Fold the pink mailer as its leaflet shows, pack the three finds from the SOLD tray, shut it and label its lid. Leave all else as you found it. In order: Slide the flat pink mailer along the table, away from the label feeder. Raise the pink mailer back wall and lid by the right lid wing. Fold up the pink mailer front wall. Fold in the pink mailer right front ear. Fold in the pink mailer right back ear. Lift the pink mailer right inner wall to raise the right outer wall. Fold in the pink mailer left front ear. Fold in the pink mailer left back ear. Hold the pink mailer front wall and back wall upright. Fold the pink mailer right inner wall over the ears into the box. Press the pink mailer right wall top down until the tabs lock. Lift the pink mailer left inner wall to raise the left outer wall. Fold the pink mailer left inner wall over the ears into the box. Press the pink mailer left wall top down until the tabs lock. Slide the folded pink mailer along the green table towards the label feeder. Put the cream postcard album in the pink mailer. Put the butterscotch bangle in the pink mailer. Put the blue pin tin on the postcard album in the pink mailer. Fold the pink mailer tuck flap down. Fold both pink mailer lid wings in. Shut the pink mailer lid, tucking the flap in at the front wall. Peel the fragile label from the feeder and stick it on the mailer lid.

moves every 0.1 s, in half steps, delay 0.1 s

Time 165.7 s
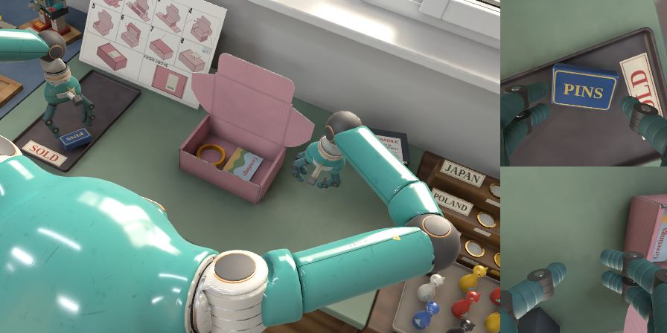C549 R563735441496597522410487542032t500475645i512523646m488524646e589668358 L410754488512598485424500436073t500547646i512457647m488457647e352670448

hold
hold
L504530495
L507558491
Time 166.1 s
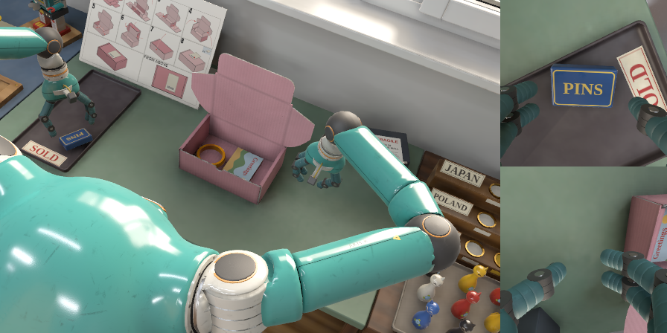C549 R563735441496597522410487542032t500475645i512523646m488524646e589668358 L409754489514597482419501441084t500551645i512450646m488450646e353671449

L506554489499500502500
L505530494
L502512497
L501504498
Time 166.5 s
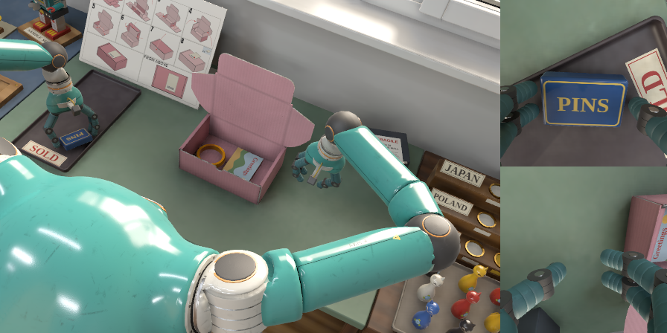C549 R563735441496597522410487542032t500475645i512523646m488524646e589668358 L410764487514597481419500441084t500551645i512450646m488450646e354676450

hold
hold
hold
hold
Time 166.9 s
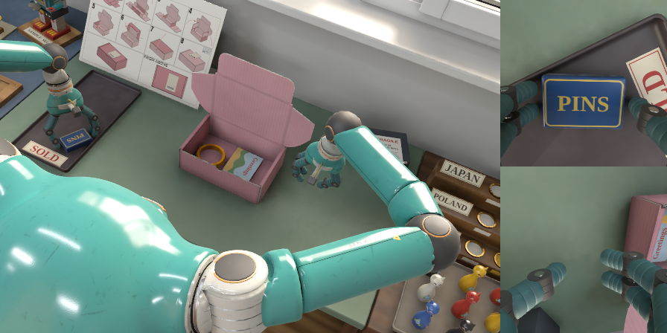C549 R563735441496597522410487542032t500475645i512523646m488524646e589668358 L410764487514597481419500441084t500551645i512450646m488450646e354676450

Lt500492500i500505500m500506500
hold
Lt500494500i500505500
Lt500499500i500505500m500505500
Lt500505500i500505500m500501500
